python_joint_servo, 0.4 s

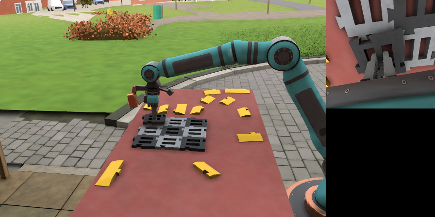R joints -1 25 79 0 76 -11, 899 18 840, 0 0 -100, -21 98 0, 13. Base. Camera 468 1278 1407, 27 -89 -37, -96 -28 -4
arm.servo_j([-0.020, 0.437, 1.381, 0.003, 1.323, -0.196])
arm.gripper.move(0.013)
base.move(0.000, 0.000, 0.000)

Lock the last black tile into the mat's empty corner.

arm.servo_j([-0.003, 0.442, 1.384, -0.002, 1.308, -0.119])
arm.gripper.move(0.000)
